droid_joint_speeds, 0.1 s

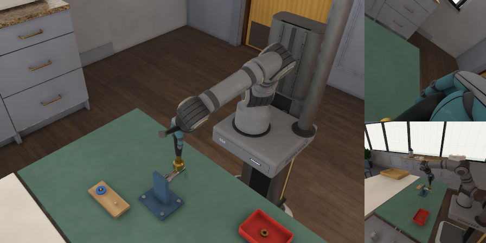R joints 126 -33 120 84 -5 95 115, 443 -11 219, 0 0 -100, -52 -86 0, 24, tips 14 19 104, 21 56 106, 5 56 105. Torso joints 501. Base. Camera 943 516 899, -54 -55 -64, -72 70 0

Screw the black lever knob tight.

[-0.77, 1.18, -0.01, 1.02, -1.25, -1.14, -0.74, 0.64, -0.002, -0.022, 0.001, 0.001, 0.030, 0.001, 0.000, 0.025, 0.000, 0.006, 0.000, 0.000, 0.00]
